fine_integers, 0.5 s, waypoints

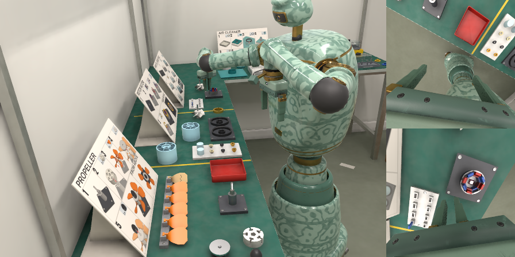R 244 -717 68, 0 0 -100, -97 -26 0, 18. L 291 191 260, 0 0 -100, 0 -100 0, 110. Base. Camera 821 1161 716, -22 -88 -42, -96 27 -7
24442,-71671,6793,24941,-19079,93,1771,29149,19107,26009,-31411,-9,41,11000,0,0,0

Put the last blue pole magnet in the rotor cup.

36849,-61579,6050,19629,-24515,34,1771,29140,19122,26010,-31424,-11,32,11000,-7,-4,-1
